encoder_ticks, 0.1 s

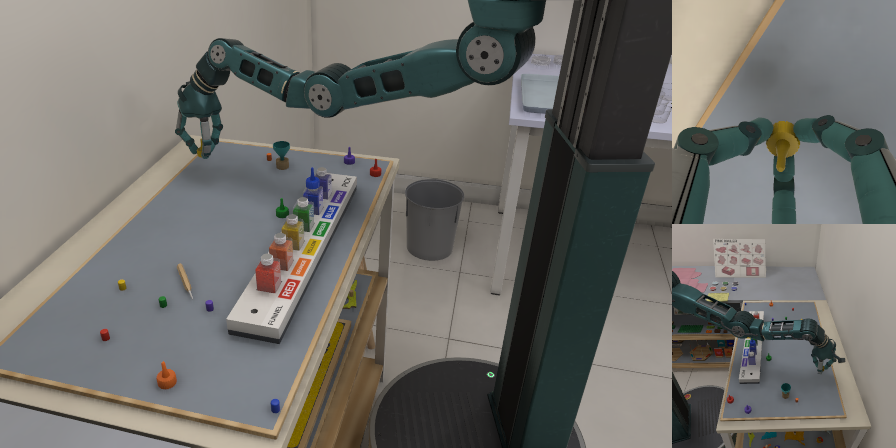R joints 32 61 43 18 -65 154, 654 -314 83, 5 -1 -100, -99 14 -5, 22, tips 0 -19 152, 16 9 152, -17 10 152. Torso joints 577. Base. Camera 350 1000 706, 0 -84 -54, -100 1 -1
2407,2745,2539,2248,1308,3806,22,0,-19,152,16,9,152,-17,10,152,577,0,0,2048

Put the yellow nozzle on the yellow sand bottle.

2407,2743,2532,2249,1316,3803,7,0,-7,146,2,1,144,-1,1,144,599,0,0,2048
